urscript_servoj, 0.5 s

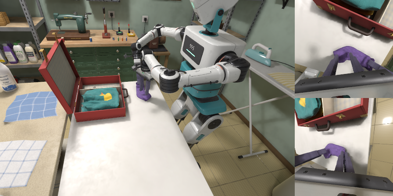R joints 61 72 -77 114 102 -59 44, 385 -211 39, 1 53 -85, -19 -83 -52, 4. L joints 82 0 -92 90 -98 88 118, 379 -80 54, 1 0 -100, 47 -89 1, 46. Torso joints 345. Base. Camera 618 729 681, -24 -74 -63, -96 26 7
servoj([1.0612, 1.2601, -1.3523, 1.9891, 1.7869, -1.0355, 0.7636]) # right
rq_move(247) # right
servoj([1.4345, -0.0001, -1.6071, 1.5691, -1.7182, 1.5299, 2.0585]) # left
rq_move(164) # left
set_torso([0.345])
set_base([0.000, 0.000, 0.0000])

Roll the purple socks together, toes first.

servoj([1.0610, 1.2606, -1.3523, 1.9897, 1.7872, -1.0344, 0.7649]) # right
rq_move(255) # right
servoj([1.4311, 0.0859, -1.6085, 1.7111, -1.7380, 1.5166, 2.1255]) # left
